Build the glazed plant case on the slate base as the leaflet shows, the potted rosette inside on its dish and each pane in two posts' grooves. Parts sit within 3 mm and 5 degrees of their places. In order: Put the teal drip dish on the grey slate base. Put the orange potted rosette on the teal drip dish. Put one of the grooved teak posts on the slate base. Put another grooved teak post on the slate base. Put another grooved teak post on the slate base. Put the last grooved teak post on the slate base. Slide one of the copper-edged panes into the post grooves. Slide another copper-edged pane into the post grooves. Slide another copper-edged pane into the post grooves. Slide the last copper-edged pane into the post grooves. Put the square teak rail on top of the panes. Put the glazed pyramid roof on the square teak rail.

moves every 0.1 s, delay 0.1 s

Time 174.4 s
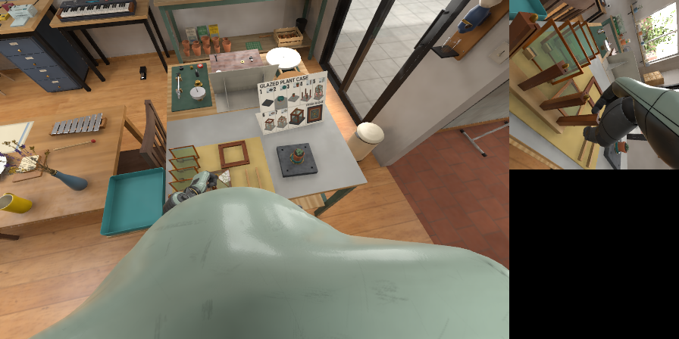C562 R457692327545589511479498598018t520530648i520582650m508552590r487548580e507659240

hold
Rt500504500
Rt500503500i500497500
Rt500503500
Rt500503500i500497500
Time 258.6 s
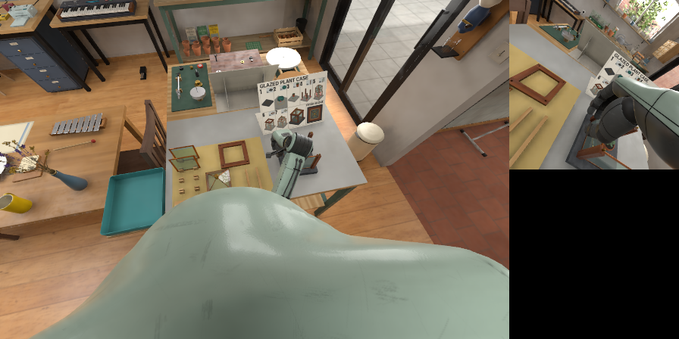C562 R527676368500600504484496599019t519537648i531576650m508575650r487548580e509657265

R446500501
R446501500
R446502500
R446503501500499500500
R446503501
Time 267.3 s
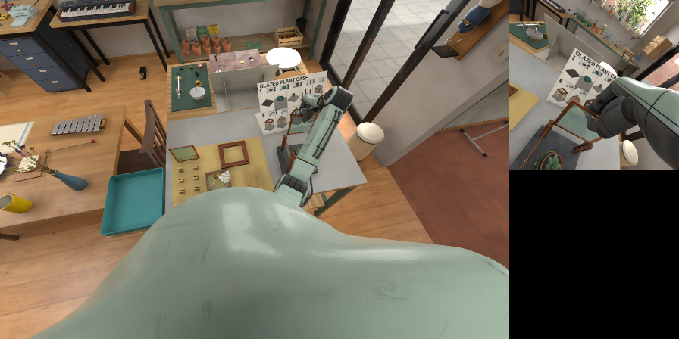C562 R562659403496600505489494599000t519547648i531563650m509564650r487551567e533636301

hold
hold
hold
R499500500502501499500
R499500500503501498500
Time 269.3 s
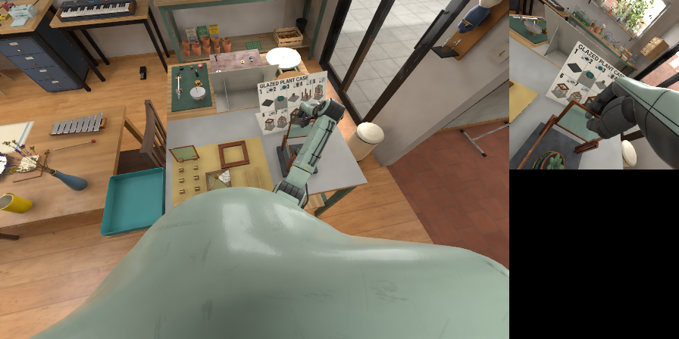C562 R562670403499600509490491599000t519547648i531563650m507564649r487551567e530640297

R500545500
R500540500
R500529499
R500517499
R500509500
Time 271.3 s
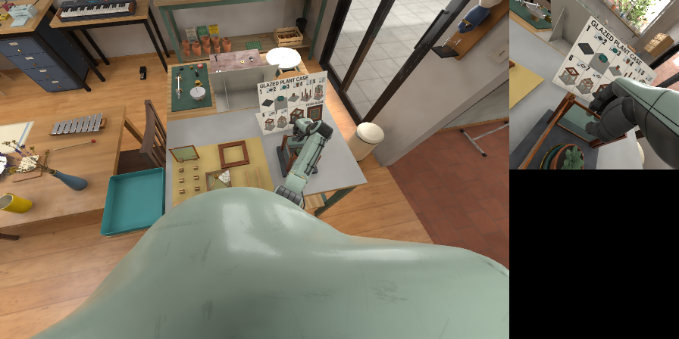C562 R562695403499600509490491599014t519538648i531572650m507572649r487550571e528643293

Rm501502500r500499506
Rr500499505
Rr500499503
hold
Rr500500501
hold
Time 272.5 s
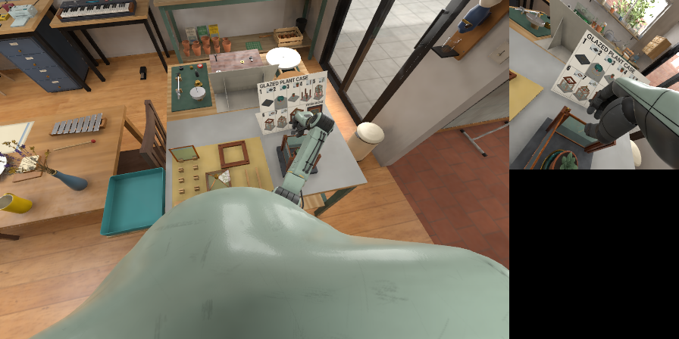C562 R555681402499600508489492599019t520537648i531576650m508576650r487549580e525644293

R448487494498498500500
R446494494498498501500
R446496494499498501500t500499500
R446499493499498500500
R446499494499498500500
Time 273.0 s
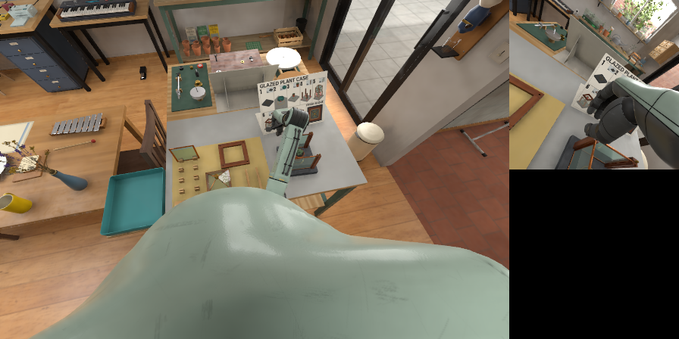C562 R529676399499600507486493599020t520537648i531576650m508576650r487549580e515648289

R446500494
R446501494498499501500
R447501494
R447502494499498500500
R446503494
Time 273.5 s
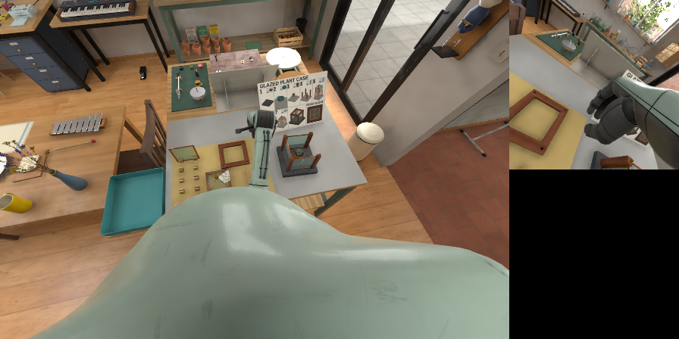C562 R499677395499600504484496599020t520536648i531576650m508576650r487549580e504651284

R446502495
R446503494499499501500
R447504494
R447504495500499500500
R447504495500499500500
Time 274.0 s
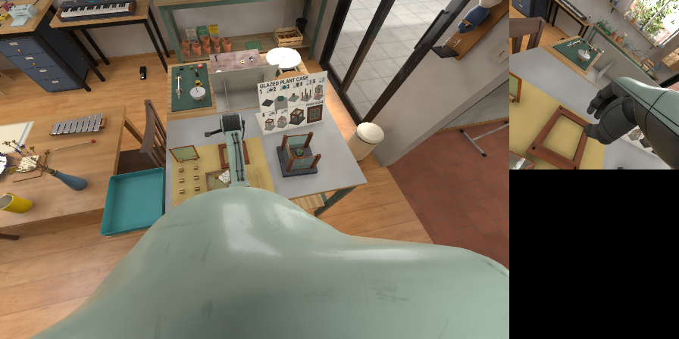C562 R469678392499600503483497598020t520536648i531576650m508576650r487549580e495652282

R447505495
R447505495500499501500
R447505495
R447506494500499500500
R447507494
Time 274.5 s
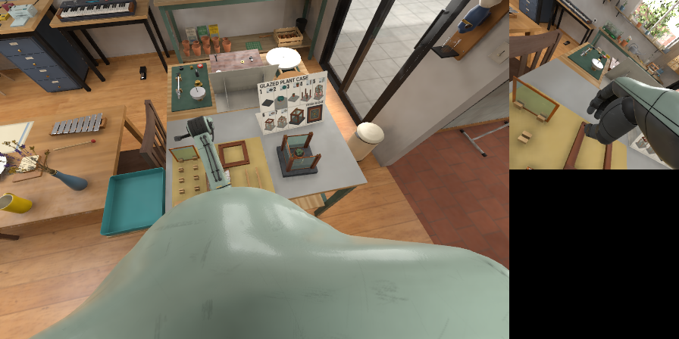C562 R440681389500600503481497598020t520536648i531576650m508576650r487549580e485650283

R447507495500499501500
R449509495
R452510496
R461511497500499500500
R473510498
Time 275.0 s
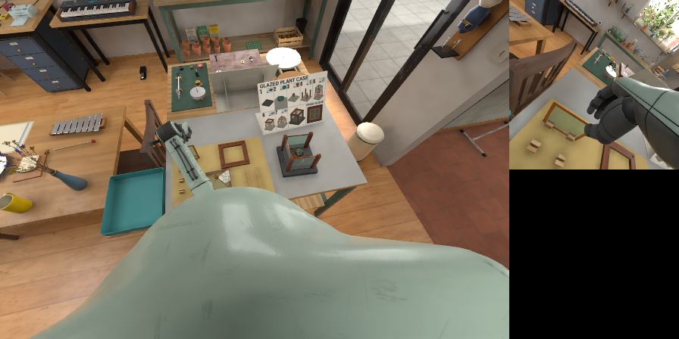C562 R410687387500600502480498598020t520536648i531576650m508576650r487549580e470645288

R487506498
R496501499500500501500
hold
hold
R501509501
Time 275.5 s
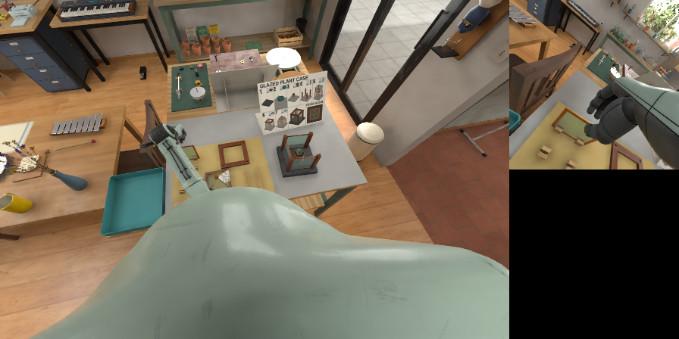C562 R406689386499600502480498598020t520536648i531576650m508576650r487549580e468644288

R501517501
R501520500
R500519500
R500516500
R500511500
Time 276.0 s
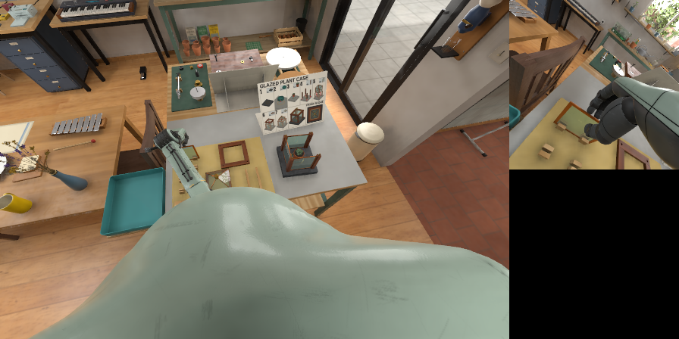C562 R407698386500600502480498598020t520536648i531576650m508576650r487549580e469644288

R500506499
hold
hold
Ri499498500m500498500
Rt500504500i499494500m500495500
Ri500494500
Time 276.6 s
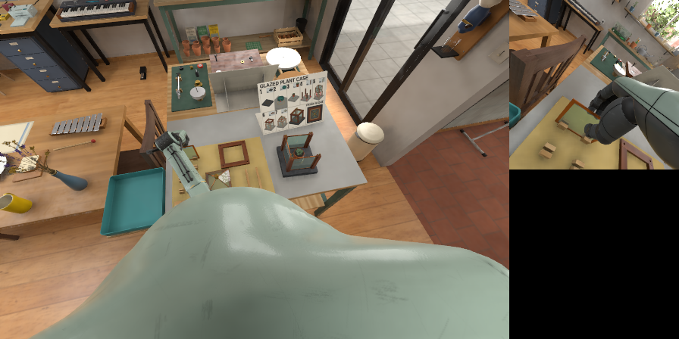C562 R407700386499600502480498598018t520537648i531574650m508574650r487549580e469645287

Ri500494500m500495500
Rt500503501i500494500m500495500
Rt500503501i500494500m500495500
Rt500504500i500494499m500495500
Rt499506500m500495500
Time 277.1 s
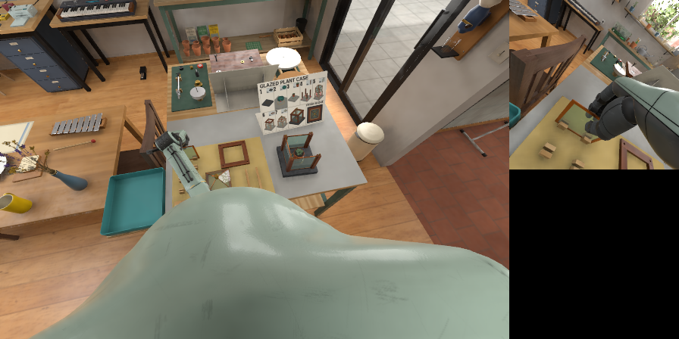C562 R407700386499600502480498598003t520542649i531564650m508566650r487549580e469645287

Rt499506500i500498500m500496500
Rt500504498i499498499m500499499
Rt501511496i498494498m499496497r500500497
R500497500t502518493i498490496m499492495r500500496
R500493501t502519493i498490496
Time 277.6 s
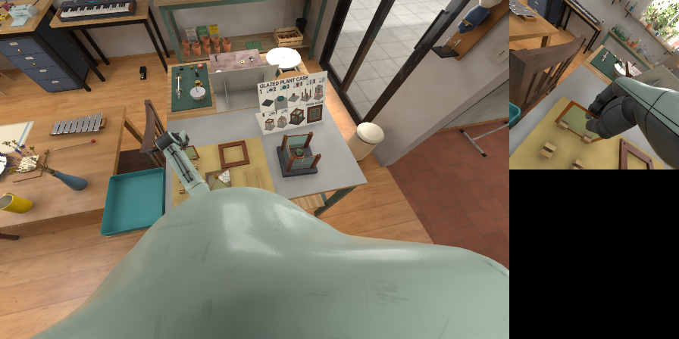C562 R407700386499600502480498598000t519545649i530563650m508564649r487549578e469645287

R500488500t502519493i498489496m499491496r500500497
R500484500r500500497
R500483500r500500497
R500484500r500501497
R500490500t503520493r500501497
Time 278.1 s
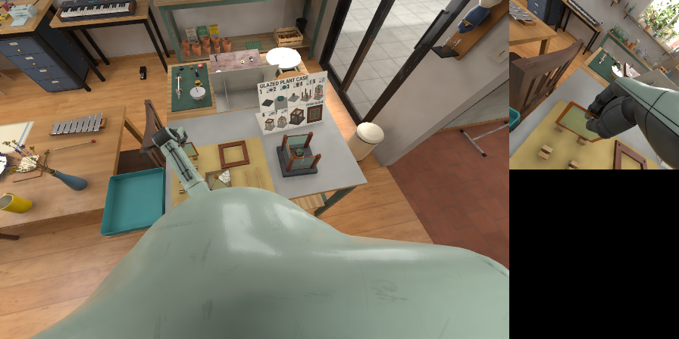C562 R407692386499600502480498598000t520546648i531561650m508563649r487549573e469644288

hold
Rr500501497
hold
R502498500
R512488501500503500500r500501499
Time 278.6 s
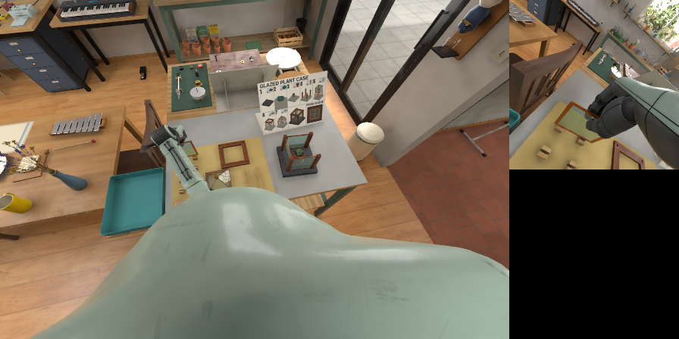C562 R407691386499600502480498598000t520546649i531561650m508563649r487551568e469644288

R524478501500507500500
R537475502500510500500
R546476502500512500500
R549478502500512500500
R549481502500512500500
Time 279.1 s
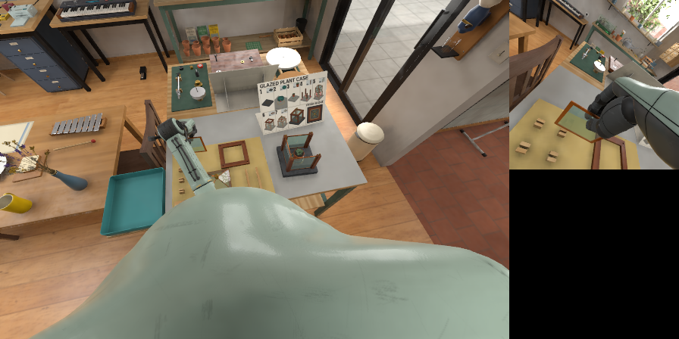C562 R424679387499600503496497600000t520546649i531561650m508563649r487551568e474647286

R550482502500512499500
R551483502499513499500
R551484502499513499500
R551485502500513499500
R551486501500513500500
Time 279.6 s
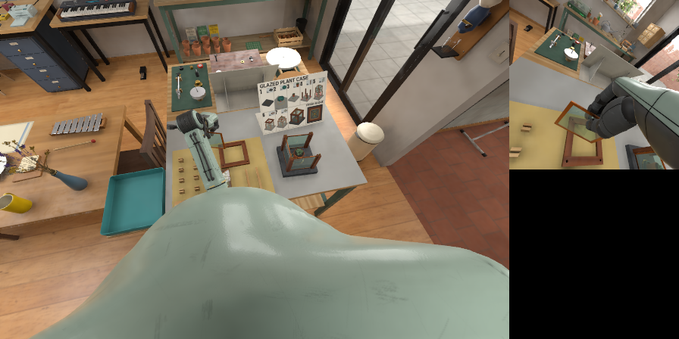C562 R454669388499600504521497598000t520546649i531562650m508563649r487551568e483650284

R551487501500514500500
R551488501499514499500
R551489501499514499500i496489495m499492496
R551489501500514499500
R551490501500514499500
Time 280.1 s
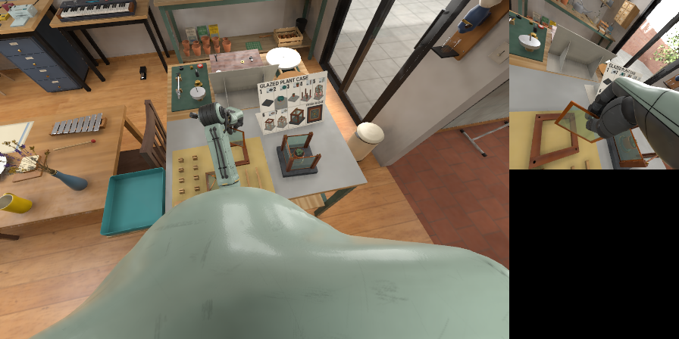C562 R479663389499600504544497590000t519546649i531561650m508563649r487551568e489650286

R551490500500515499500
R551491500500515499500
R550492500500515499500
R550492500500515499500
R549493500500515499500
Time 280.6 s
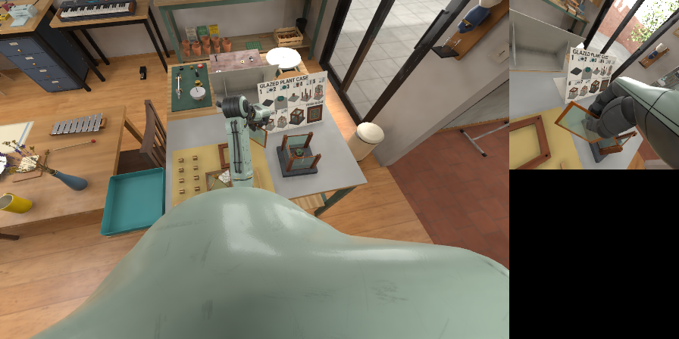C562 R507658389501600504567497574000t519546648i530562650m508563649r487551568e496649289

R549494500500516500500
R549495500500516500500
R549495500501515499500
R549496500500515499500
R549497499500516499500
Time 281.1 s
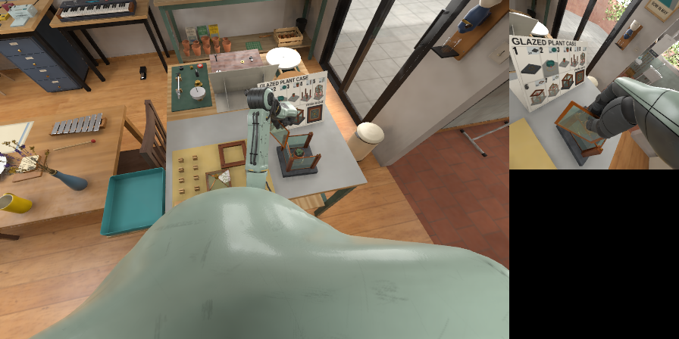C562 R535655389501600504585497552000t519546649i530562650m508563649r487551568e504646295

R549497499500516499500
R549499499500516499500
R548500499501516499500
R548501499501515499500
R547503498500514499500
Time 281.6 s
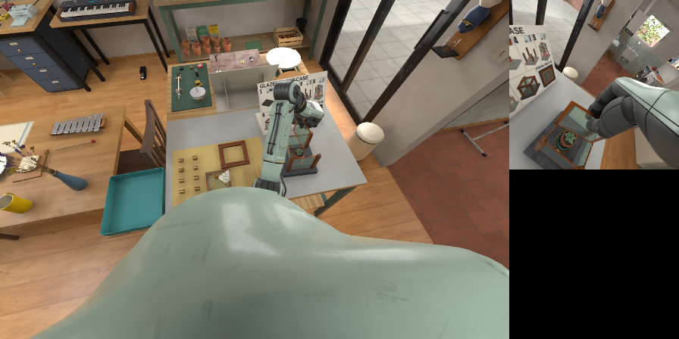C562 R562655388503600504597496524000t519546648i530562650m508563649r487551568e513641301

R545504498500513499500
R537507499500508499500
R526509499
R513506499
hold
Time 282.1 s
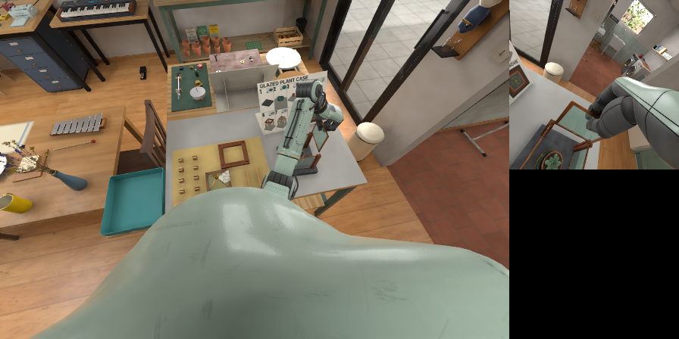C562 R582658387504600503600496509000t519546648i530562650m508563649r487551568e522637305

hold
R499500500
hold
R500502500
R500505501500500499500
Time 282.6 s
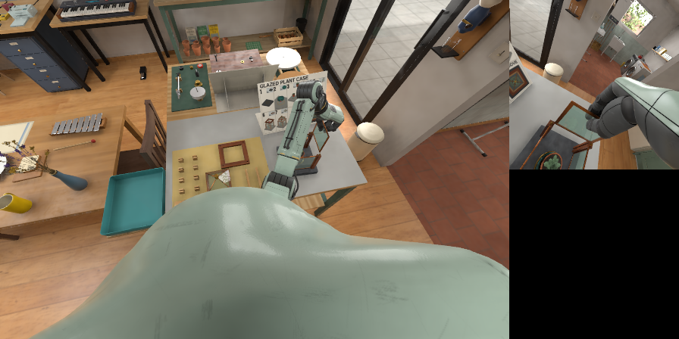C562 R582659388504600503600496509000t519546648i530562650m508563649r487551568e522637305

R499507501
R499506501
R500506500
R500506499
R500506499
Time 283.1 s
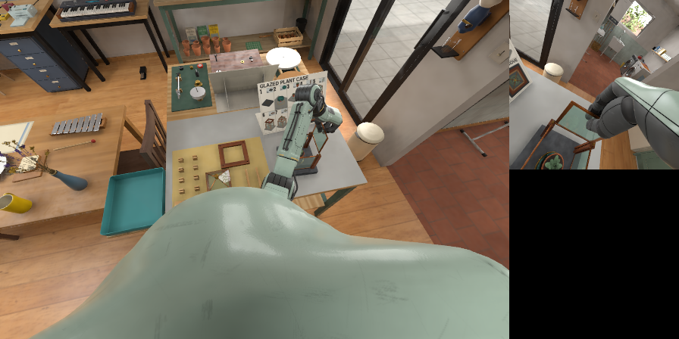C562 R582662388505600503599495509000t519546648i530562650m508563649r487551568e522638304

R500506500
R500505500
hold
hold
hold
R499512500
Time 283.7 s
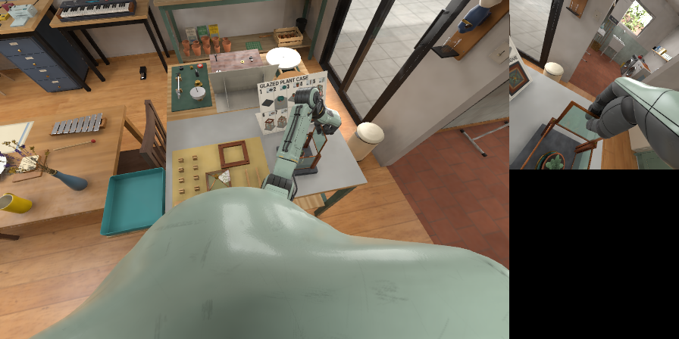C562 R582665388505600503599495509000t519546648i530562650m508563649r487551568e522638303

R499526500
R499538500
R500544500
R500546499
R500540500
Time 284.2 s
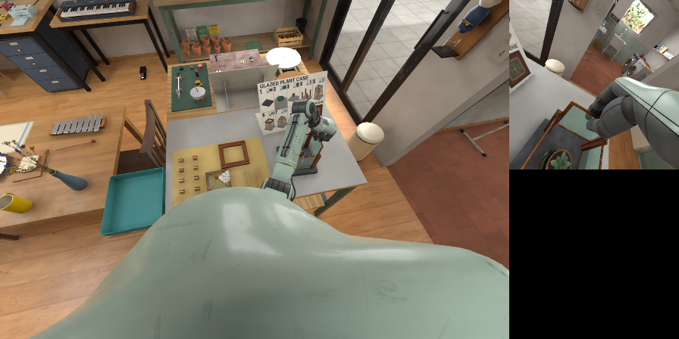C562 R582680388505600502599495509000t519546648i530562650m508563649r487551568e520641300

R500529500
R499517500
R499509499
R500505499
hold
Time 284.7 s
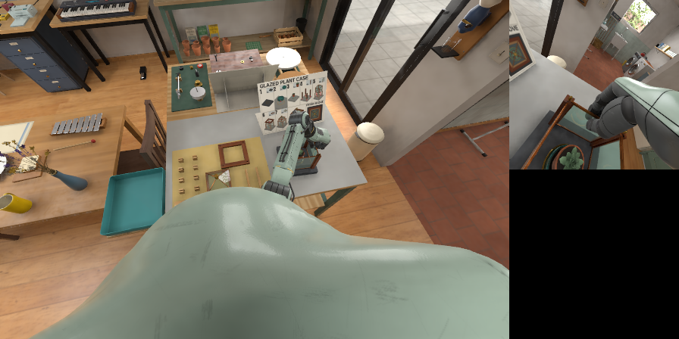C562 R582694388505600503599495509000t519546648i530562650m508563649r487551568e520642298

R500501500
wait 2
Rt502510497i499494498m500496498
Rt500501500i500499500m500499500
Rt500499500i500501500m500501500
hold
Rt500500499i500501500m500501500
Rt500499500i500501500m500501500
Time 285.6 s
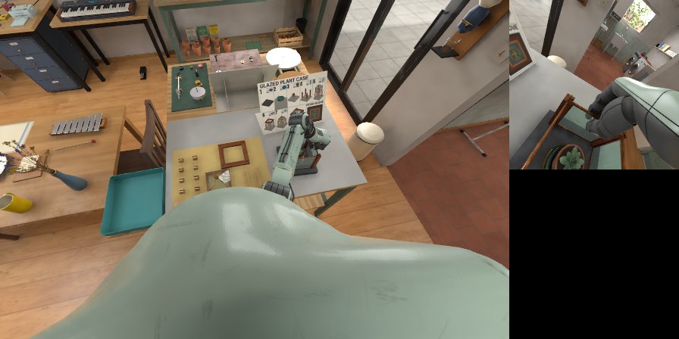C562 R582695388505600503599495509001t519543649i530563650m508564650r487551568e520642298

Rt500495500i500506500m500506500r500500501
Rt501491500i500512500m500510500r500498505
Rt501493500i500510500r500499506
Rt500498500r500499506
Rr500499506
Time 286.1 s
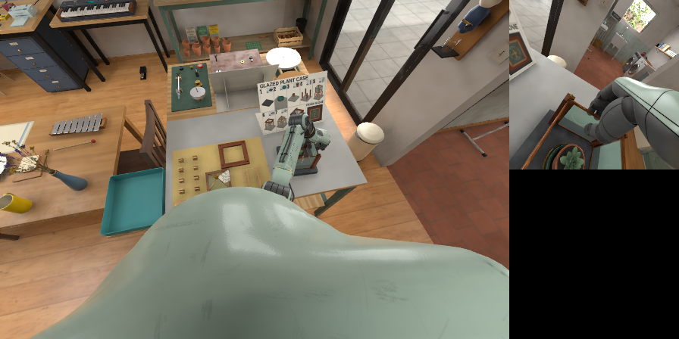C562 R582695388505600503599495509019t520536649i530574650m508574650r487550574e520642298

Rt500502500r500498505
R500494500r500499504
R500484500
R500475500
R500470500
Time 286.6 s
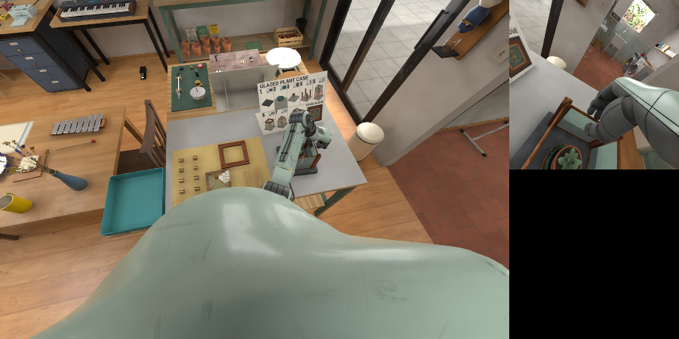C562 R582691388505600503599495509018t519537649i530575650m508575650r487548579e520642298

R500473500
R500481500i501500500
R500489500
R500495500
R500499500
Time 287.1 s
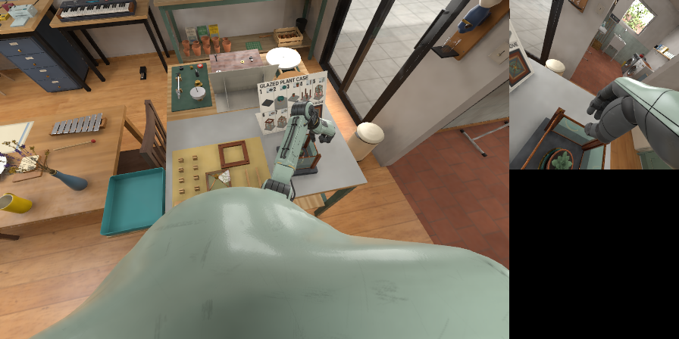C562 R582680388505600503599495509018t519538649i531575650m508575650r487549580e520641300

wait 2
Rt500499501i500503501m500499500
Rt500488502i499515503m499491493
Rt500471503i495532503m499478472
Rt500458500i491541499m500478452
Rt500465497i492533495m501490454
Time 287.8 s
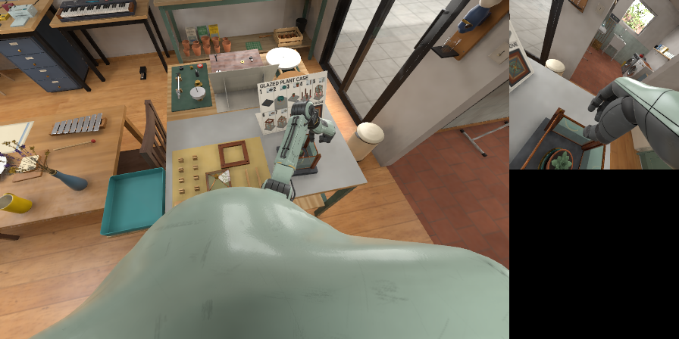C562 R582680388505600503599495509033t519525651i530591653m506563639r487549580e520641300

Rt500477495i493518495m501499474
Rm500500491
Rm500501495
Rm500501496
R498499501500499500500t500506501i500498500
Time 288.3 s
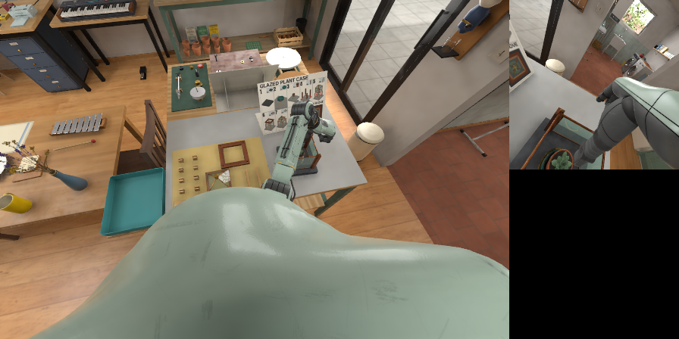C562 R582680388505600503599495509081t519487647i520624649m508551592r487549580e520641300

R487494506500495500500t500510501i500495501
R473490512500491500500t500512501i500492501
R461490516500488500500t500511501i500494500
R454493518499486500500t500511500i500495498
R450497518499485501500t500511500
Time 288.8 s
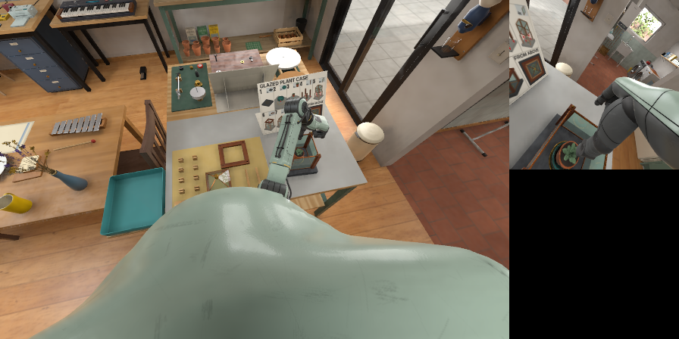C562 R571676393505600504598495521062t519500649i520611652m508552590r487549580e516642300

R450500517500484501500t501510496
R451502516500484501500t501510489i500497499
R450504515500484501500t502510484i500493500
R450507513500483501500i500490496
R450510512500482501500t501505490i500490490
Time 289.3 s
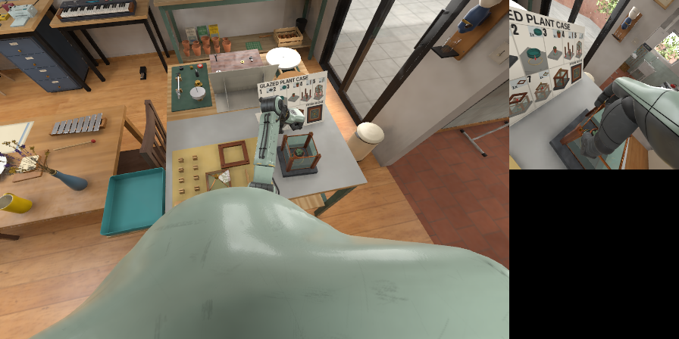C562 R544676402503600503587495549042t521518638i520606650m508552590r487549580e507644299

R451512512500481501500t500505495i501491485
R451514511499481501500i502491485
R452516509499480501500t500502499i500499500
R452518508500480501500t500505499i499499505m500500498r500500499
R453520507500479501500t500499500i500498497m500500499r500500501
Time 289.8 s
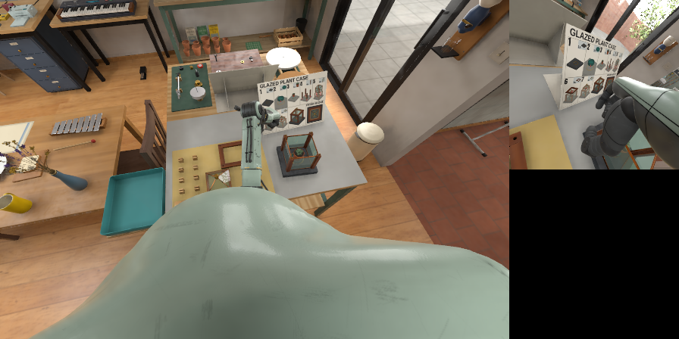C562 R516683408502600502564497577027t522525629i521590634m508552590r487549580e500645296

R454521506500479501500t501500500i501498492m500500501r500500501
R455523505500478501500i501499494m500500501
R456524505500477501500t500501500i500501500
R457526504500477501500t500506499i501495498m500500497r500500497
R459527503500477501500t499500500i500500499m501500500r500500499
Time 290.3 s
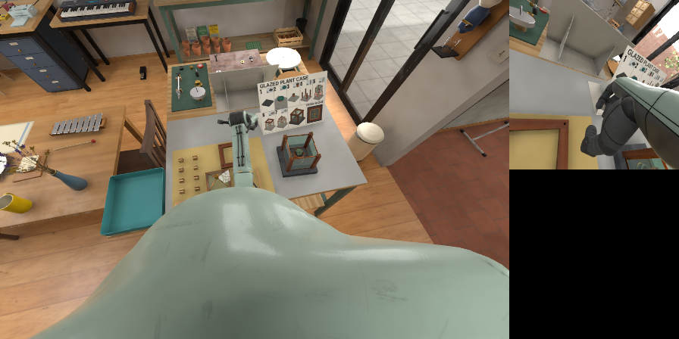C562 R491695411501600502528498596025t522526628i522589631m508552590r487549580e495646295

R462529501500477501500t500503499i500496498m500500499r500500498
R465530501500477501500t500497501i500501501m500500502r500500501
R474527500500481501500i500500501
R484522500500487500500t500497501m500500501
R493513500500493501500
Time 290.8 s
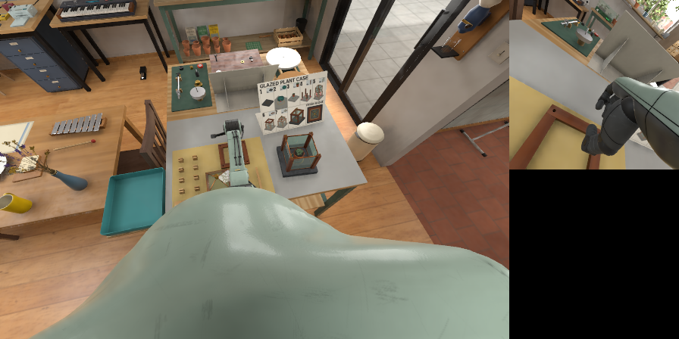C562 R471711412500600500486500599023t522527629i522587630m508552590r487549579e492644298

hold
R501500500
hold
R501501500500500500500
R502509500
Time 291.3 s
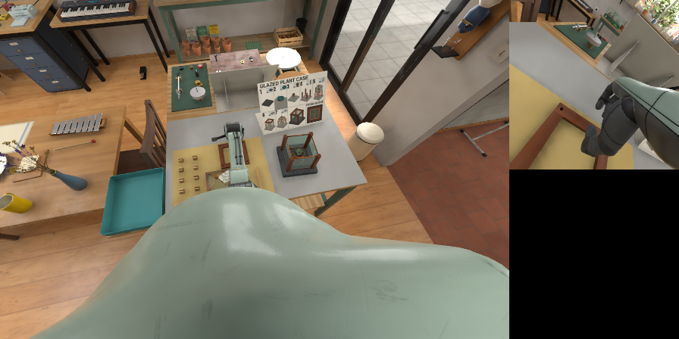C562 R469714412500600500480500598024t522526629i522587631m508552590r487549579e492643299

R502517500
R502521500501499500500
R501521501
R500518500
R500513500
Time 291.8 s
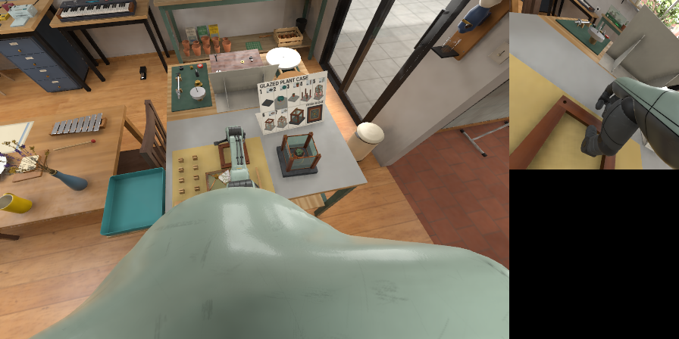C562 R469723412500600501479499598024t522526629i522587631m508552590r487549579e492642302

R500508499
R500502500
hold
hold
hold
hold
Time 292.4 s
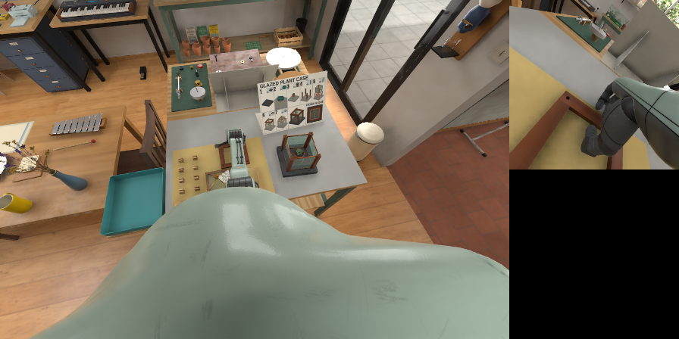C562 R469727412500600501479499598024t522526629i522587631m508552590r487549579e492641303

R500501500
hold
R500501500
R500501500
hold
R500501500
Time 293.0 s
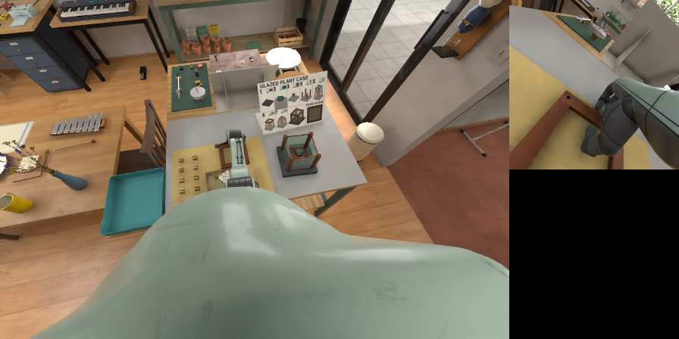C562 R469727412500600501479499598024t522526629i522587631m508552590r487549579e492641303

hold
hold
hold
Rt500503500i500497500
Rt500505500i500495500
hold
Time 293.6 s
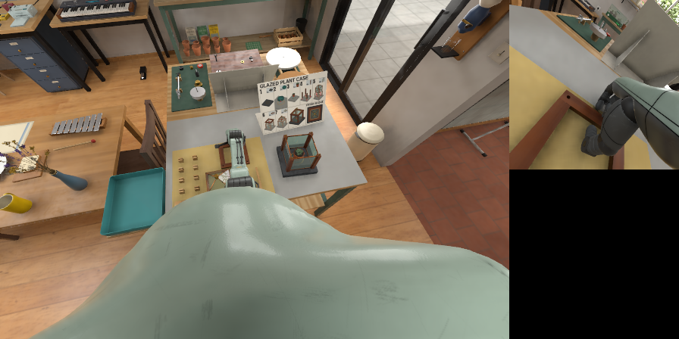C562 R469728412500600501479499598022t522527629i522585631m508552590r487549579e492641303

Rt500503500i501495500
Ri501495500
Rt500501500i501495500
Rt500502500i500495500
Rt500503500i500499500
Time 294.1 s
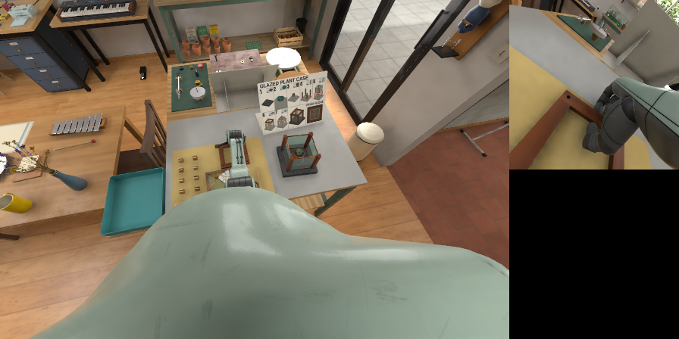C562 R470728412500600501479499598014t522532629i524578631m508552590r487549579e492641303

Rt500504500i500501500
Rt500504500
R500501500t500501499i500497499m500500499
Rt501503498i501493498m500500497r500500497
R500502500t501505497i501491497m500500496r500500496
R500502500i501493497m500500496
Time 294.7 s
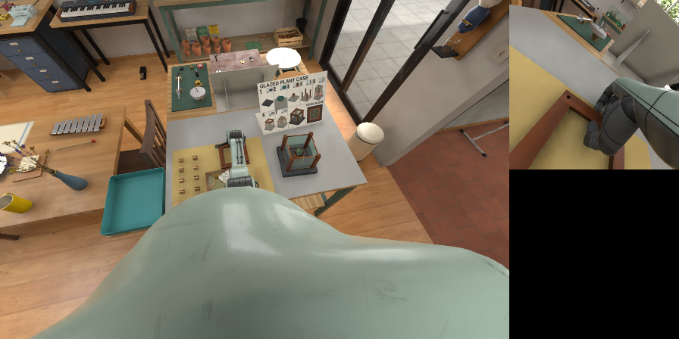C562 R469728412500600501479499598010t522535629i523576630m508552588r487549579e492640304

R500502500t500507498i501493498m500500496r500500497
Rm500500496r500500497
Rm500500496r500500497
Ri501493497m500500496r500501497
Rm500500496r500501497
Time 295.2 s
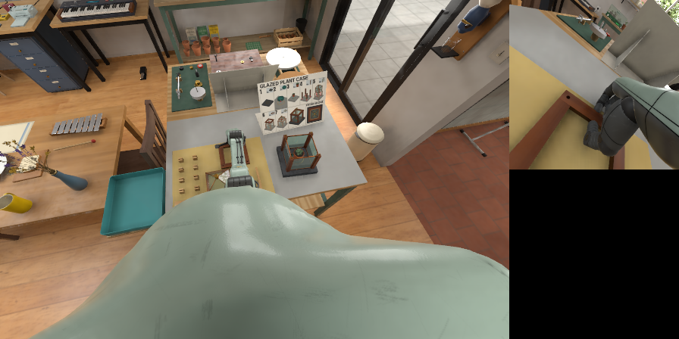C562 R469728413500600501479499598009t522535628i524575630m508552582r487549573e492640304

hold
Rm500501497r500501497
hold
hold
Rm500501499r500501499
